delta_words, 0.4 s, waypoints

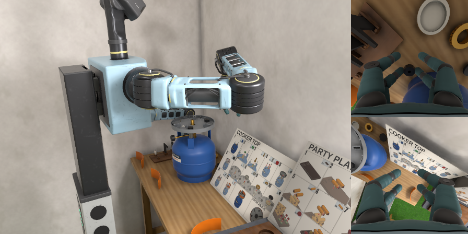R 216 346 1120, 18 96 21, 76 0 -65, 32, tips 19 -24 131, 19 24 131, -19 24 131, -19 -24 131. L 39 708 1564, 0 100 0, 93 0 -38, 34, tips 19 25 131, 19 -25 131, -19 -19 131, -19 19 131. Base. Camera 1466, -2 31 95, 100 5 0

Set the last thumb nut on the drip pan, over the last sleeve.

R right 0 tipaway 0 close 1t500501500i500500500m500500500r500500500 L left 1 up 121 cw 25 open 1t500500500i500500500m500518493r500482493 B500500500
